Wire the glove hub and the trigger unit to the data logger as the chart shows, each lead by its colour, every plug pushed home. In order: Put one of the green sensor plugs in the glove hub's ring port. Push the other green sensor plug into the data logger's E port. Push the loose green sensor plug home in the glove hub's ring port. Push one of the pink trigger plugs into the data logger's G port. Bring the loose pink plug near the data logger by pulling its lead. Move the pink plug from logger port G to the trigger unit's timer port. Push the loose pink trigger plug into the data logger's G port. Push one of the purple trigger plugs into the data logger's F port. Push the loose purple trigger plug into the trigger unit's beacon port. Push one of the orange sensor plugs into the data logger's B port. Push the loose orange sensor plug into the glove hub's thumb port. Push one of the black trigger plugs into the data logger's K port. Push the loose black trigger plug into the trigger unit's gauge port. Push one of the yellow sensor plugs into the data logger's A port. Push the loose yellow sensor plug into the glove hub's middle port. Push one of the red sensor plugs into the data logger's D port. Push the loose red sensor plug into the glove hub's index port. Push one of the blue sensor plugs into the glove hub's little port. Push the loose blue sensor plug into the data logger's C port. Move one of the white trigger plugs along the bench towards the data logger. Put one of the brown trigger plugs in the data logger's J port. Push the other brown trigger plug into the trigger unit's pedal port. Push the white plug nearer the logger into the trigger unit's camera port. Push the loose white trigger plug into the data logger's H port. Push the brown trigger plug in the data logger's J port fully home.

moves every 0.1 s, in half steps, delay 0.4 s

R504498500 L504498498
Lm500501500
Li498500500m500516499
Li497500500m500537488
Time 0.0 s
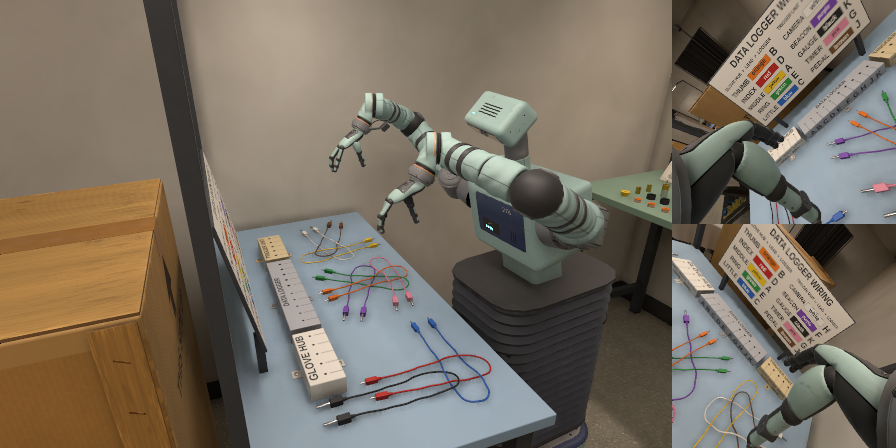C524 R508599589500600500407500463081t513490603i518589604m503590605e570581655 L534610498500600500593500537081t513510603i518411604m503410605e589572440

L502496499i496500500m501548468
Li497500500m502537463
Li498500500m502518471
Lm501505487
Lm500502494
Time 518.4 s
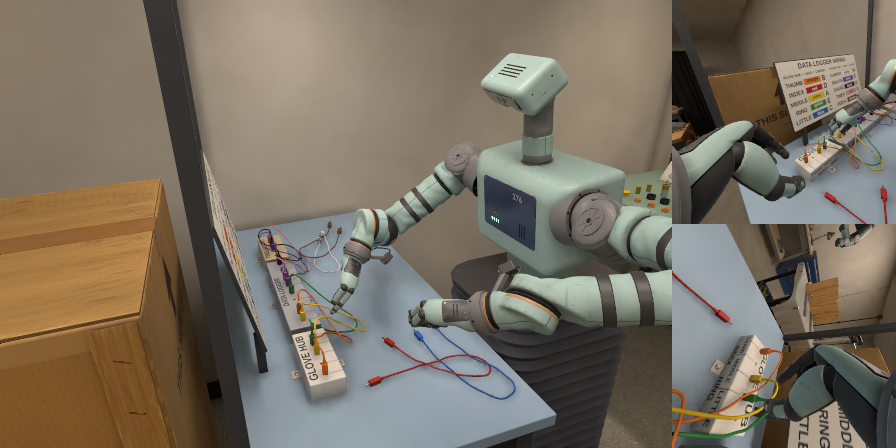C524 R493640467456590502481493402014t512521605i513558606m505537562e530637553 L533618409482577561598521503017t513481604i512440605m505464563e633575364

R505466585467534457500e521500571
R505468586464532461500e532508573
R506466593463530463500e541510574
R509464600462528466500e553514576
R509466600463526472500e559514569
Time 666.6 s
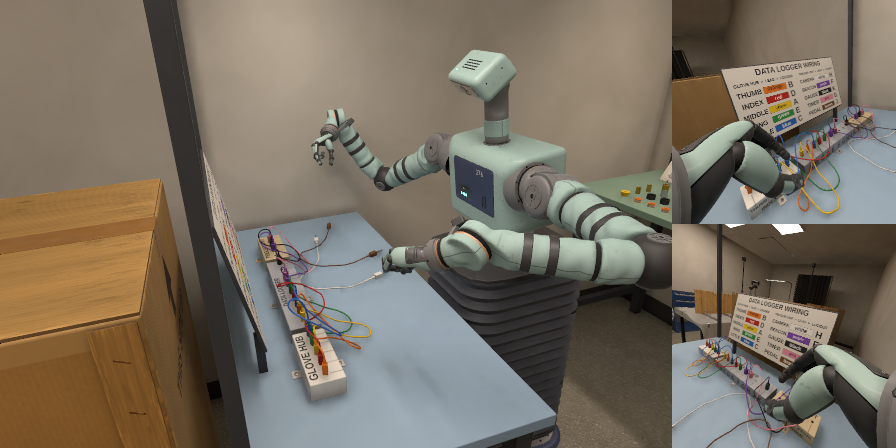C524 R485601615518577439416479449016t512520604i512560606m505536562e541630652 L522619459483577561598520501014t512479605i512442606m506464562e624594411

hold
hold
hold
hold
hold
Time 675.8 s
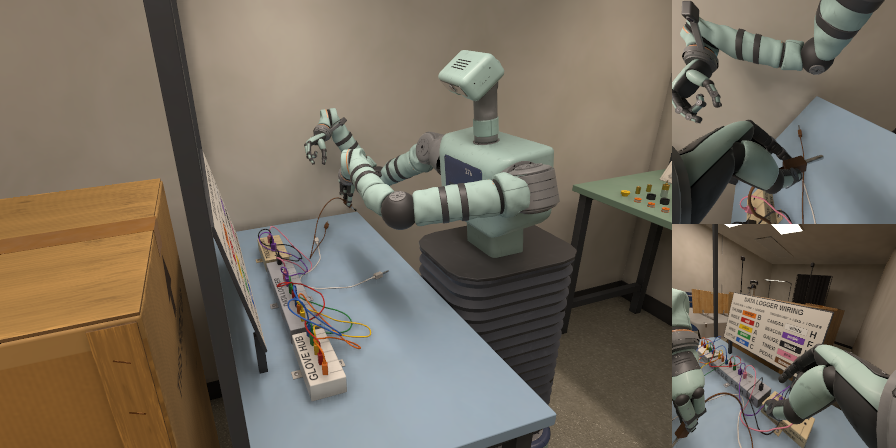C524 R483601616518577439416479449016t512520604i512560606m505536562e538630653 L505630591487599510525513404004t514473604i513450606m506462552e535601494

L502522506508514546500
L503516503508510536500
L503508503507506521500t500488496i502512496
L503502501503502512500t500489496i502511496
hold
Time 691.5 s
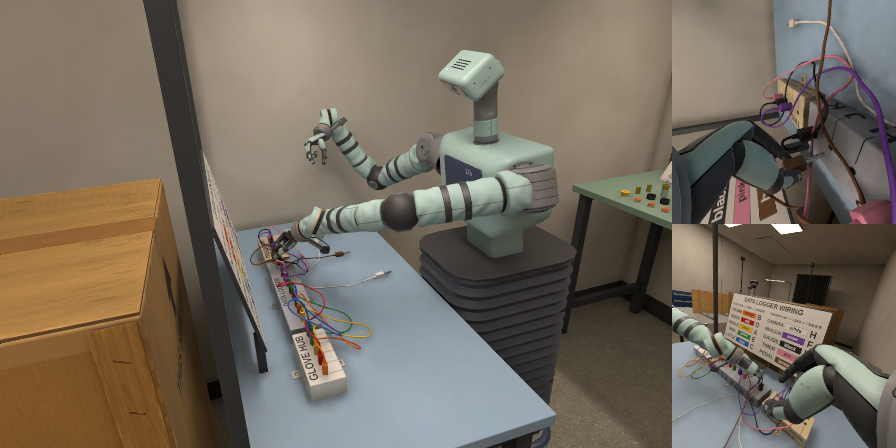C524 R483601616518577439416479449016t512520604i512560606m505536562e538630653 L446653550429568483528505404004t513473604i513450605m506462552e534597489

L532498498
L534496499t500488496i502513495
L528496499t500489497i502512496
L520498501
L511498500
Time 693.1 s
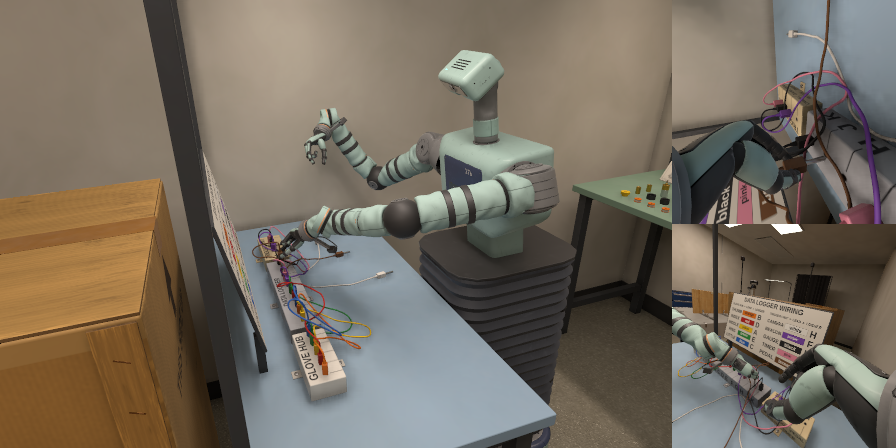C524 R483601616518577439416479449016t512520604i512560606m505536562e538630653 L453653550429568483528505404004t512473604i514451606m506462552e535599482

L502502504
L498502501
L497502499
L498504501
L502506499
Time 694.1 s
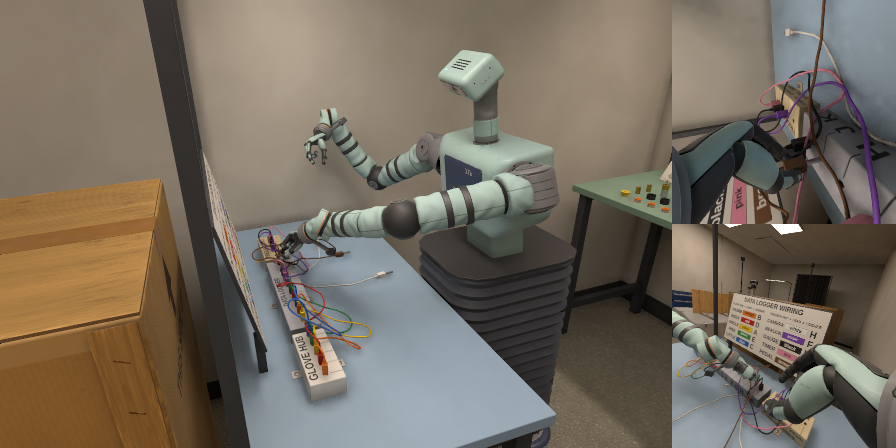C524 R483601616518577439416479449016t512520604i512560606m505536562e538630653 L452656551429568483528505404005t513473604i514451606m506462552e535601484

hold
hold
hold
L506502498t502483494i502517493m500500501
L505506496t503482494i503518493
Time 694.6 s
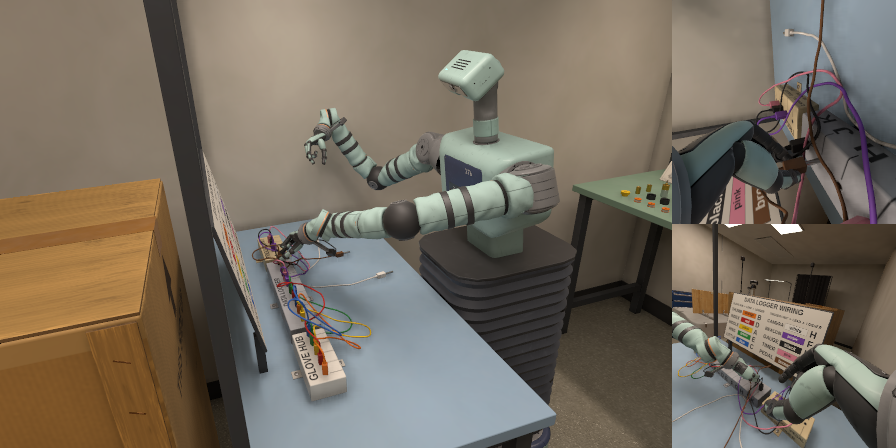C524 R483601616518577439416479449016t512520604i512560606m505536562e538630653 L452656551429568483528505404004t512473605i514451606m506462552e535602484

L505510496e500504506
L504514494t504479491i503522490
L501516493t505476490i494522489
L501522491t507473488i495524487
L500522494t510469485i503530482
L500518496t511466482i506533479
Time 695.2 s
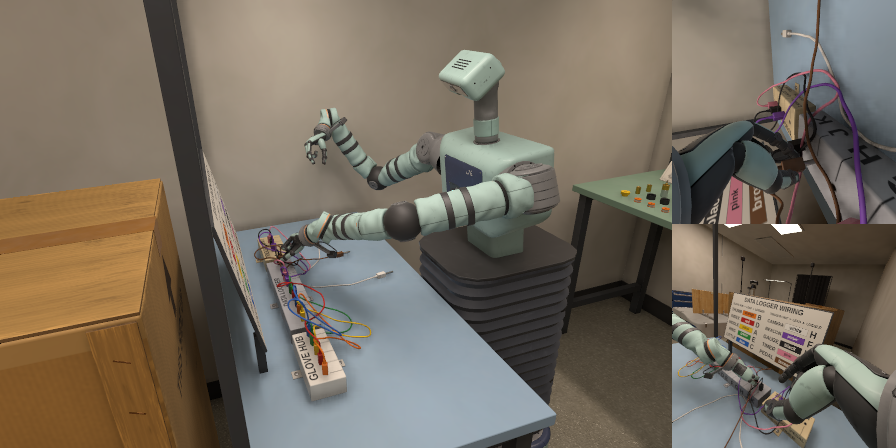C524 R483601616518577439416479449016t512520604i512560606m505536562e538630653 L453658551429568483528506404002t508472604i523454605m506462553e535603484

L500520494t512465481i506535477
L498520494i507535478
hold
hold
L497510493
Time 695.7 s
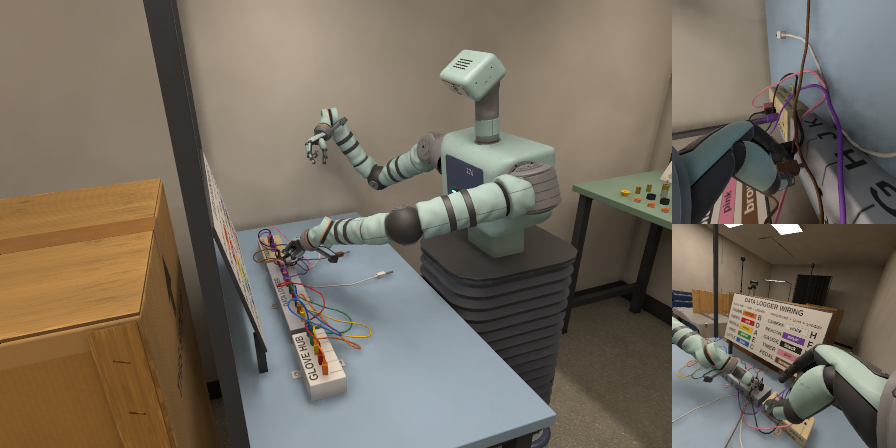C524 R483601616518577439417479449016t512520604i512560606m505536562e538630653 L453661551428568484528506404002t503471603i514452605m506462553e536606485

hold
hold
hold
hold
hold
hold
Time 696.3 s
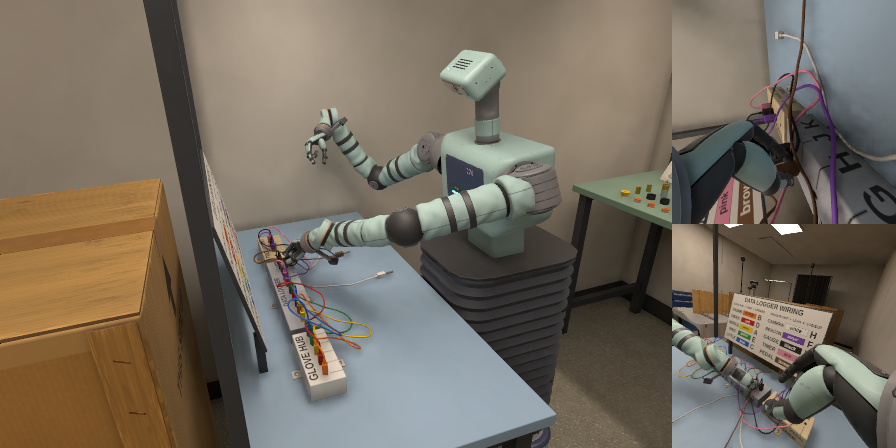C524 R483601616518577439416479449016t512520604i512560606m505536562e538630652 L453663551429568484528506404002t503471603i514453605m506462553e536607485

hold
hold
L497506493
L500502494
L500498496
L503492497
L506490498
L504490498t512464481i507535477
L506490498
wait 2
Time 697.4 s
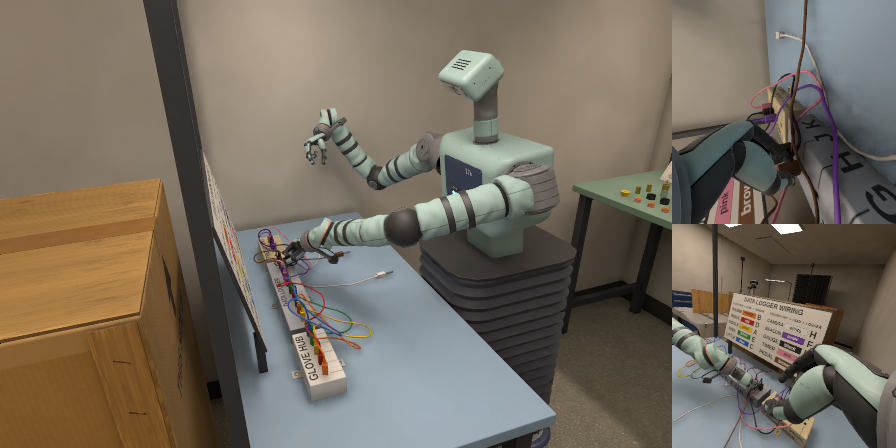C524 R482601616518577439416479449016t512520604i512560606m505536562e538630653 L453662551429569484528506404002t505472604i514453605m506462553e536606484

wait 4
Lt511466483i506532480m500501500
Lt509482493i502516492m499501504
Lt507501500i499496499m499502508
Lt506508501i498488500m499500507
Lt506509501i498487500m500500505
Lt505509500i499488500
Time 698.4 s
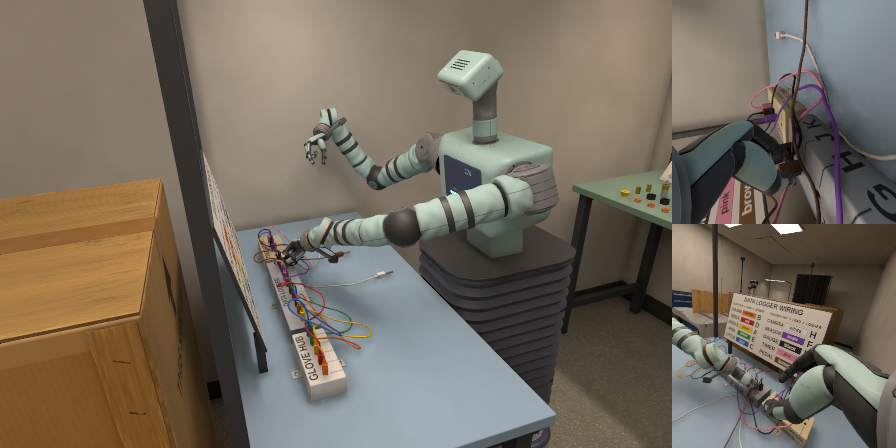C524 R482601616518577439416479449016t512520604i512560606m505536562e538630653 L453662551429568483528505404002t506472604i514453606m506462553e536606484

L503498501t502504500i499491500
Lt500500499m500500501
Lt499499500m500500501
Lt499499500i499493500
hold
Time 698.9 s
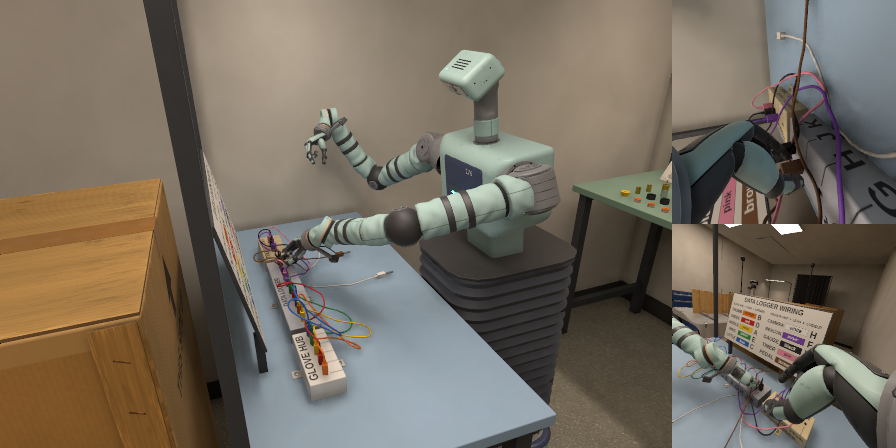C524 R483601616518577439416479449016t512520604i512560606m505536562e538630653 L454661551429568483528505404017t514482605i513442605m505463561e536605484

L504496500i499493501
L510490503
L517480504
L526468506i499495501
L537456511
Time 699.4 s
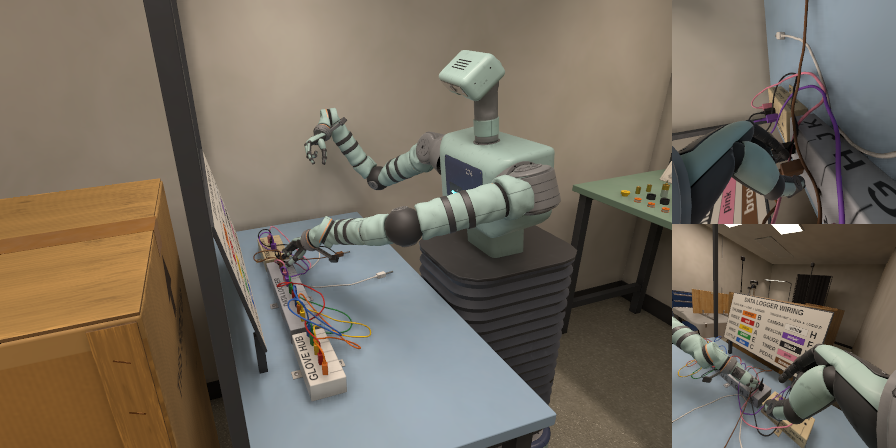C524 R483601616518577439416479449016t512520604i512560606m505536562e538630653 L454661551429568483528505404017t513481604i513441604m505463562e536605484

L546446518500498496500i500503500
L555442529504496488500i501505500
L564452545506492478500i501505499e492454518
L572466564507488469500
L575486573510486461500i500502500
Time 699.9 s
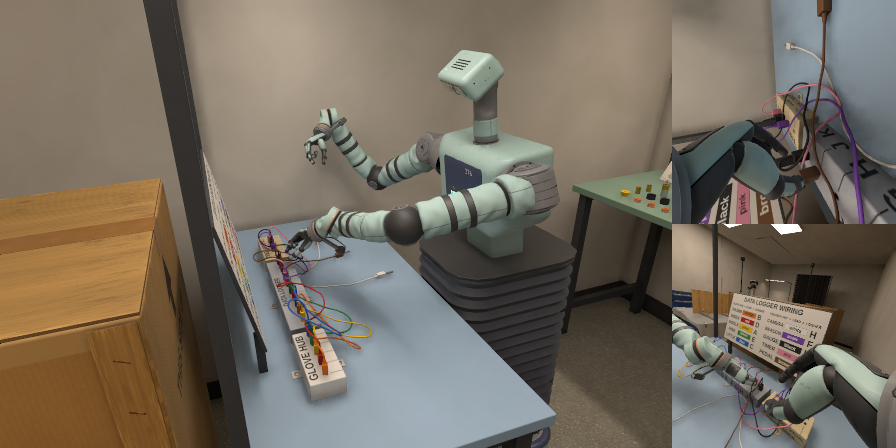C524 R483601616518577439416479449016t512520604i512560606m505536562e538630653 L461652554430569483528505404020t513481604i512435606m505463562e535601479

L577512576513484458500
L574532574516484459500
L569542567514486462500
L563542558513488469500e506518552
L555536549512490478500e506502545
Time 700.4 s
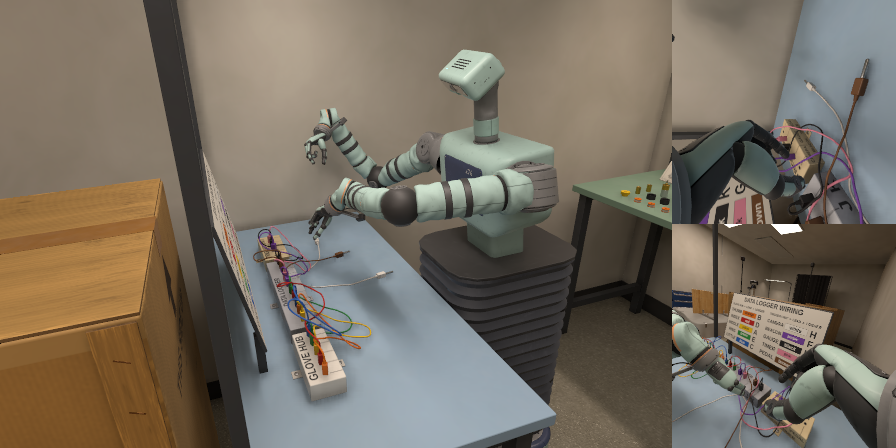C524 R483601616518577439416479449016t512520604i512560606m505536562e538630653 L481647572456588483541503409017t513481604i513440606m505463562e534594489

L541526537508492484500e507504534
L527514524504496490500
L516506513502498495500
L508500503
L504498498
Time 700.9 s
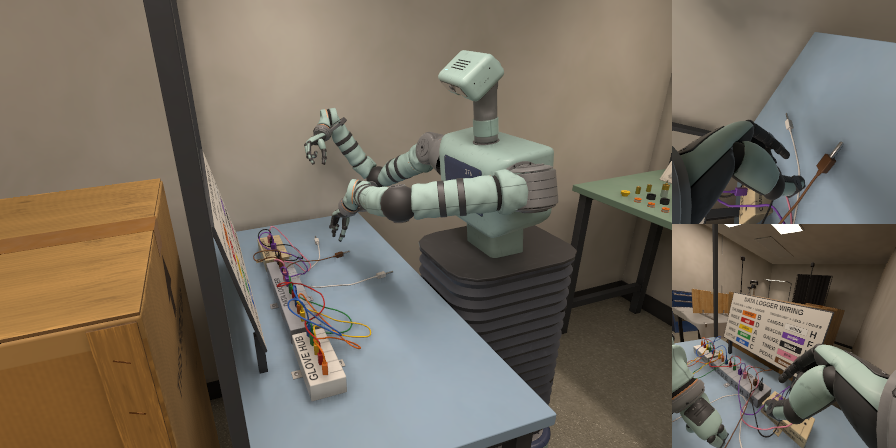C524 R483601616518577439416479449016t512520604i512560606m505536562e538630653 L497658587483598490551500414017t513481604i513440606m505463562e536598502

hold
hold
hold
hold
hold
hold
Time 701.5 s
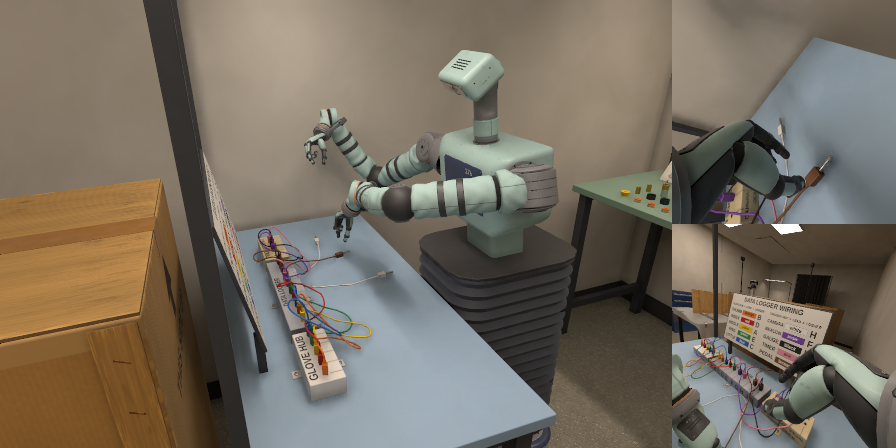C524 R483601616518577439416479449016t512520604i512560606m505536562e538630653 L499660589485598491552500414017t513481604i513440606m505463562e536599504

hold
L502496499
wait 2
L501506497502502499500
L498516496
L495528493501504502500
L493538494501506502500
L495540493500504500500
L495536493500504500500
L498528496
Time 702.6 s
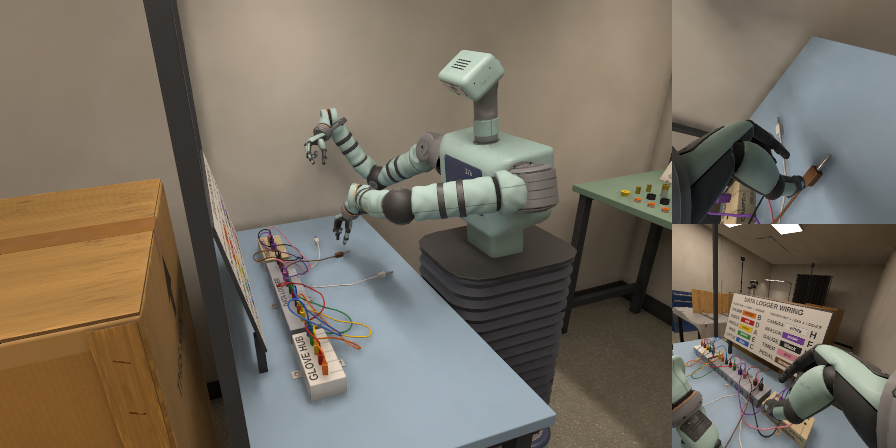C524 R483601616518577439416479449016t512520604i512560606m505536562e538630653 L498664589485599492550500413017t513481604i513440606m505463562e537602503

L504520498
L504510498
L504504498
hold
L501498497
